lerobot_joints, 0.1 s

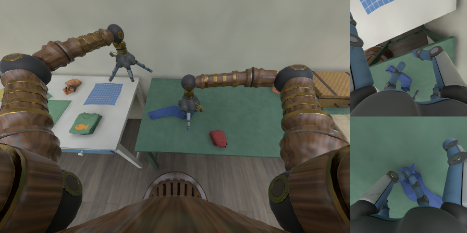R joints 33 86 -107 110 80 -81 -6, 590 -96 854, -2 -10 -99, 8 99 -10, 0, tips 0 -8 180, 115 0 177, 1 11 180, -129 0 171. L joints 41 92 -95 72 93 -86 -128, 827 323 989, 0 0 -100, 94 35 0, 36, tips 0 28 179, 146 0 157, 0 -28 179, -146 0 157. Torso joints 314. Base. Head 0 56. Camera 109 2 1546, 55 0 -83, 1 -100 0
{"right_j1.pos": 33.1, "right_j2.pos": 86.2, "right_j3.pos": -107.2, "right_j4.pos": 110.3, "right_j5.pos": 80.1, "right_j6.pos": -81.1, "right_j7.pos": -6.4, "right_grip.pos": 0, "right_thumb_x.pos": 0.0, "right_thumb_y.pos": -8.4, "right_thumb_z.pos": 180.0, "right_index_x.pos": 115.3, "right_index_y.pos": 0.0, "right_index_z.pos": 176.7, "right_middle_x.pos": 0.8, "right_middle_y.pos": 10.9, "right_middle_z.pos": 180.1, "right_ring_x.pos": -129.1, "right_ring_y.pos": 0.1, "right_ring_z.pos": 171.0, "left_j1.pos": 40.6, "left_j2.pos": 91.9, "left_j3.pos": -95.0, "left_j4.pos": 72.0, "left_j5.pos": 93.3, "left_j6.pos": -85.6, "left_j7.pos": -128.4, "left_grip.pos": 19, "left_thumb_x.pos": 0.0, "left_thumb_y.pos": 28.0, "left_thumb_z.pos": 178.6, "left_index_x.pos": 146.2, "left_index_y.pos": -0.1, "left_index_z.pos": 157.5, "left_middle_x.pos": -0.1, "left_middle_y.pos": -27.9, "left_middle_z.pos": 178.5, "left_ring_x.pos": -146.2, "left_ring_y.pos": 0.0, "left_ring_z.pos": 157.4, "t1.pos": 314.2, "forward.pos": 0.0, "left.pos": 0.0, "turn_left.pos": 0.0, "pan.pos": 0.3, "tilt.pos": 56.1}

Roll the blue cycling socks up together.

{"right_j1.pos": 30.7, "right_j2.pos": 86.1, "right_j3.pos": -107.4, "right_j4.pos": 107.9, "right_j5.pos": 81.1, "right_j6.pos": -83.0, "right_j7.pos": 1.0, "right_grip.pos": 0, "right_thumb_x.pos": 0.0, "right_thumb_y.pos": 4.5, "right_thumb_z.pos": 172.7, "right_index_x.pos": 116.0, "right_index_y.pos": 0.0, "right_index_z.pos": 176.4, "right_middle_x.pos": 0.1, "right_middle_y.pos": -5.8, "right_middle_z.pos": 170.7, "right_ring_x.pos": -129.5, "right_ring_y.pos": 0.1, "right_ring_z.pos": 170.4, "left_j1.pos": 40.7, "left_j2.pos": 91.8, "left_j3.pos": -95.0, "left_j4.pos": 72.0, "left_j5.pos": 93.2, "left_j6.pos": -85.5, "left_j7.pos": -128.4, "left_grip.pos": 19, "left_thumb_x.pos": 0.0, "left_thumb_y.pos": 27.9, "left_thumb_z.pos": 178.6, "left_index_x.pos": 145.6, "left_index_y.pos": -0.1, "left_index_z.pos": 157.3, "left_middle_x.pos": -0.2, "left_middle_y.pos": -28.0, "left_middle_z.pos": 178.5, "left_ring_x.pos": -146.4, "left_ring_y.pos": 0.0, "left_ring_z.pos": 157.7, "t1.pos": 315.8, "forward.pos": 0.0, "left.pos": -0.1, "turn_left.pos": 0.0, "pan.pos": 0.3, "tilt.pos": 56.1}
